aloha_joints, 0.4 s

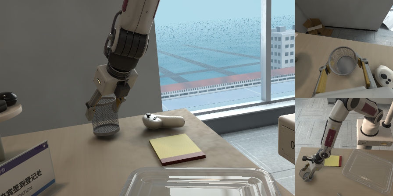R joints 44 44 109 -133 19 -30, 454 -507 79, 29 -61 -74, -90 -43 0, 77. Camera 469 354 325, -17 -95 -25, -97 20 -10
[0.765, 0.763, 1.899, -2.316, 0.327, -0.525, 0.54]

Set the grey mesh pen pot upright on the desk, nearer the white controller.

[0.765, 0.794, 1.894, -2.372, 0.343, -0.467, 0.51]
